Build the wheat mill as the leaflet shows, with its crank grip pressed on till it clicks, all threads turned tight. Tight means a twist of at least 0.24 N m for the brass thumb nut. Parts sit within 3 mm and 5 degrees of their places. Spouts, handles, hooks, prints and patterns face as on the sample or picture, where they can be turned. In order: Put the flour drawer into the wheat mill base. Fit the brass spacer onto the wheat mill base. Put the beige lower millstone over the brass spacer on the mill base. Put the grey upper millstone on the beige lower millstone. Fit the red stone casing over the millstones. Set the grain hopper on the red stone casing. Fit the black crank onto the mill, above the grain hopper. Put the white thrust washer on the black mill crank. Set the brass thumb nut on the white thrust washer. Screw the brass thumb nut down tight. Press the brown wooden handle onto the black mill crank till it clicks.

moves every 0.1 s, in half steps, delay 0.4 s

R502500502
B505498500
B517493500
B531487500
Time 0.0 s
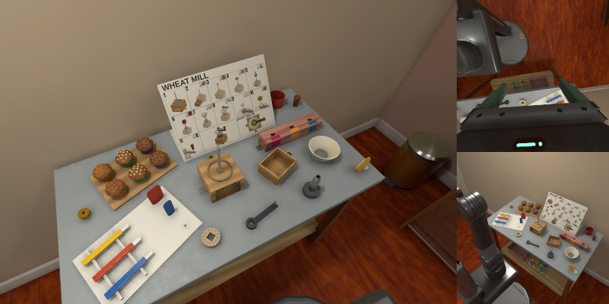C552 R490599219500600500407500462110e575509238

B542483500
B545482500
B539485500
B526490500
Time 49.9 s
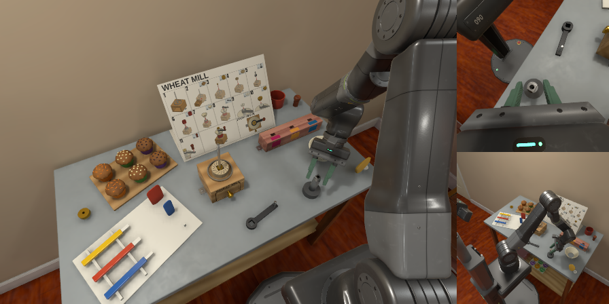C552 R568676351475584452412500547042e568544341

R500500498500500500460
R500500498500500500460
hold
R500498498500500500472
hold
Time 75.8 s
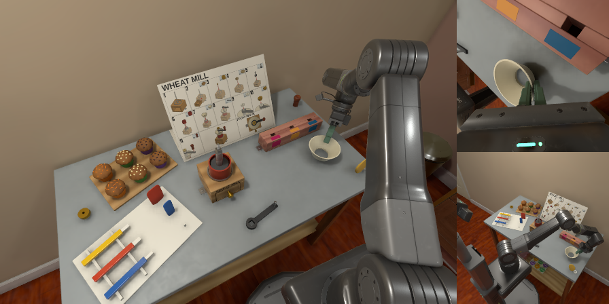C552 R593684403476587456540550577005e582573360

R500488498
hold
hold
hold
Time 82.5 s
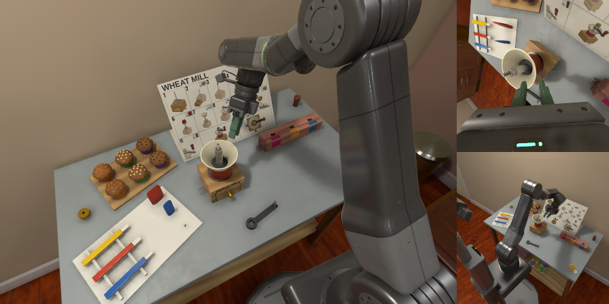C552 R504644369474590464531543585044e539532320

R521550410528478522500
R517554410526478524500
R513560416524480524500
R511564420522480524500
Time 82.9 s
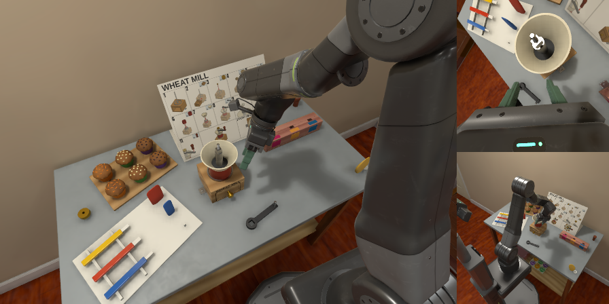C552 R510652349466592481511524596056e544522307

R509568432516482520500
R507566450512488514500
R504552472506494508500
R500534488
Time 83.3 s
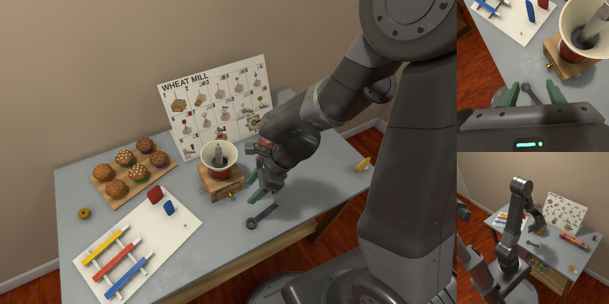C552 R513667328450586492491504600056e545524310

R500520498
R500510500
hold
R500500498
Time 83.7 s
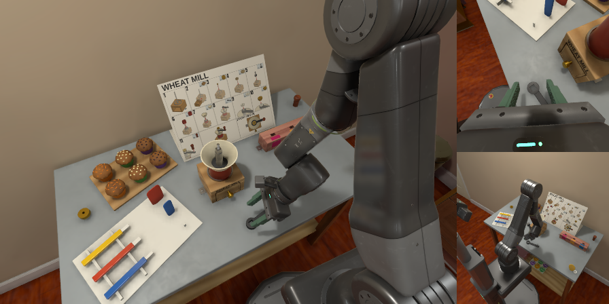C552 R514677323446584493487500599056e543533324

hold
hold
hold
hold
hold
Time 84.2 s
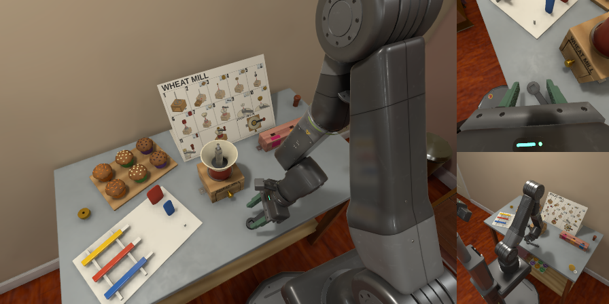C552 R514679323446584493487500599056e543535326

R500500500
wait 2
R500498498
hold
R500502498
R500514498
R502526496
R502544496
R500556498
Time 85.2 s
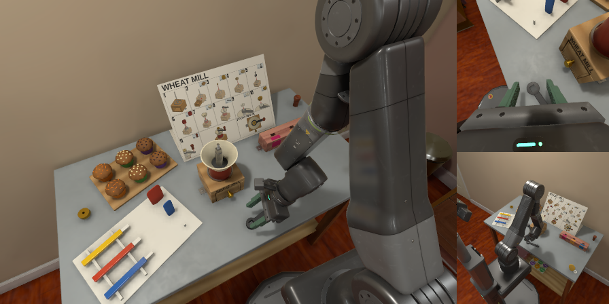C552 R514679323446584493487500599056e542535326

R500548498500498500500
R502532498
R502514498
hold
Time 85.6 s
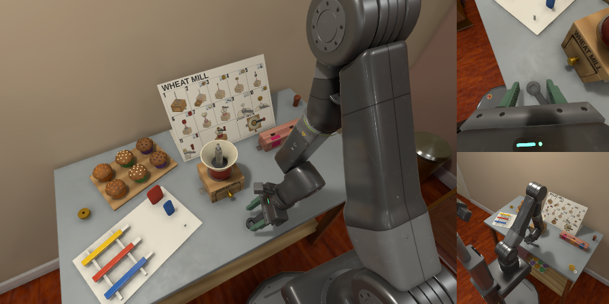C552 R514688323446584493487500599056e541545337

hold
R500500498500500500460
R500500498500500500460
R500498498500500500460
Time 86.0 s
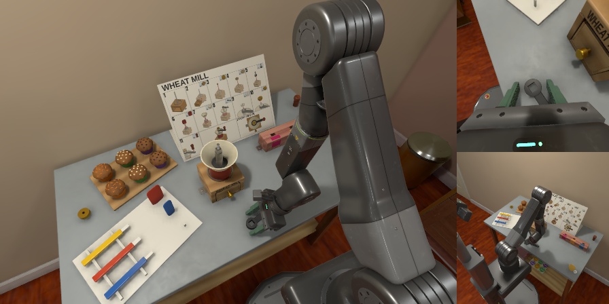C552 R514692323446584493486500599056e540550341

hold
R502498498500500502460
R502500498500500502490
R502498498500500500490
R500486498500500500490
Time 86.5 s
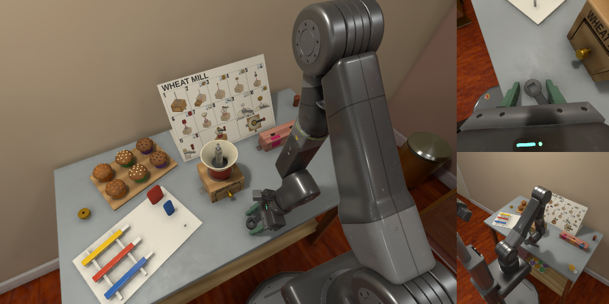C552 R514692323446584493486500599035e540550341

R500472498
R500454498
R500442500
R500448500
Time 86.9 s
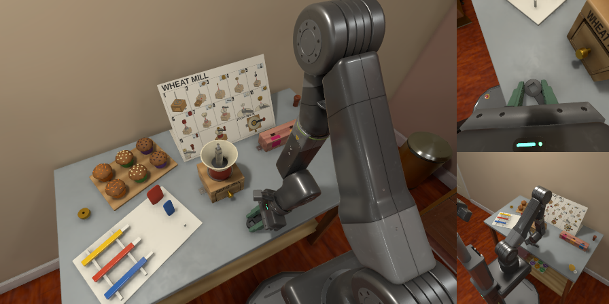C552 R514692323446584493486500599034e540549340

R502464498
R500482498
hold
R500498500
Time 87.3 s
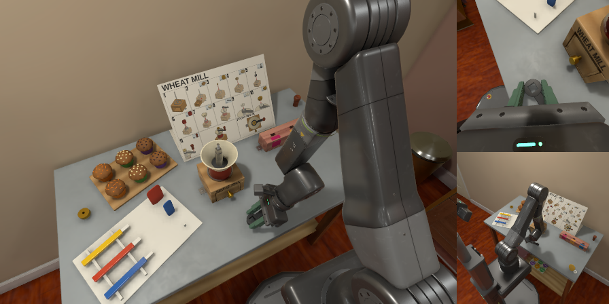C552 R514681323446584493486500599034e542537329

R502498500
R502496500
R502482498
R500464498
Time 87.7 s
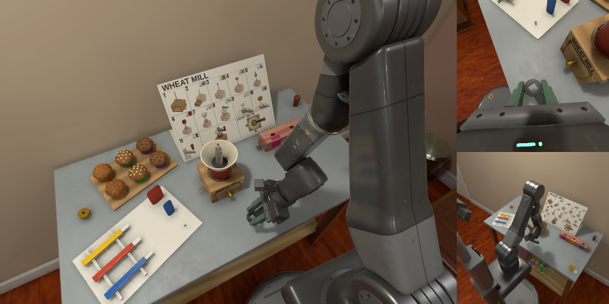C552 R514679323446584492486500599034e542535326

R498436502
R494414510500502500500
R484406524500506500500
R473406540502506500500
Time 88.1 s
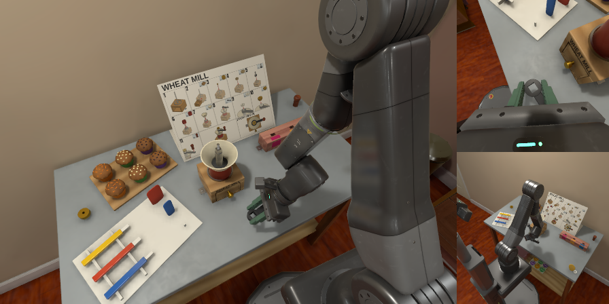C552 R514675323446584493486500599034e544531322

R463414557502508500500
R457424567500510500500
R453434573500510500500
R451438577500510500500
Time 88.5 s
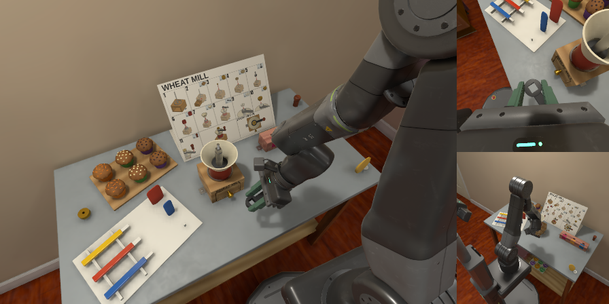C552 R510655328446584494489500599034e550518299

R449442579500510500500
R451446579500510500500
R453460573502508502500
R459476565502506502500
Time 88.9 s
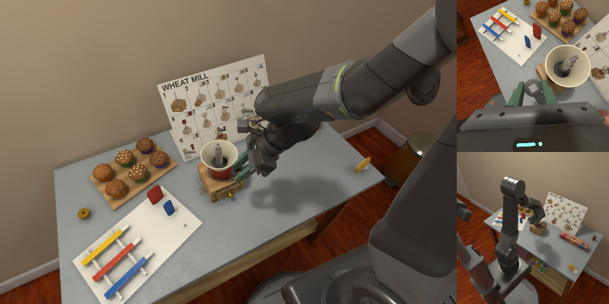C552 R499638346446584498497500600034e551515292

R475500540
R492518514
R502520498
R504510496
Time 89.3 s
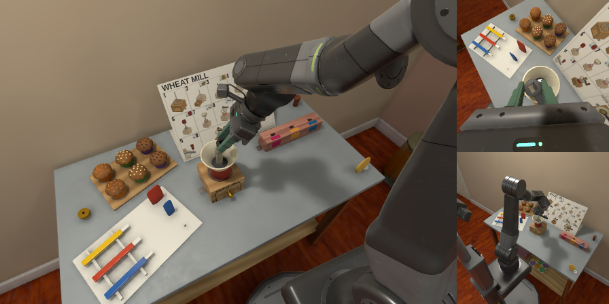C552 R490631360445584501502500600034e547517296

hold
hold
hold
R502502498
